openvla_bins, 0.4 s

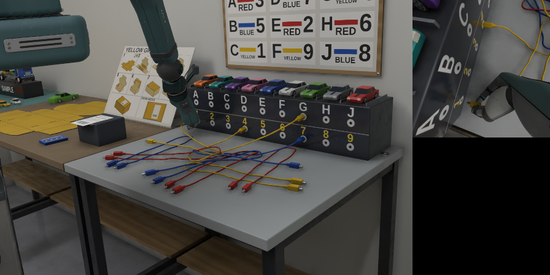R -56 -52 1505, -5 29 96, 44 87 -24, 1, tips 16 35 124, 16 57 126, 7 45 63. Base. Camera 407, -7 -96 -28

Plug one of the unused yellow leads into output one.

132 128 131 138 133 128 2 128 128 128 128 128 128 128 128 128 128 128 128
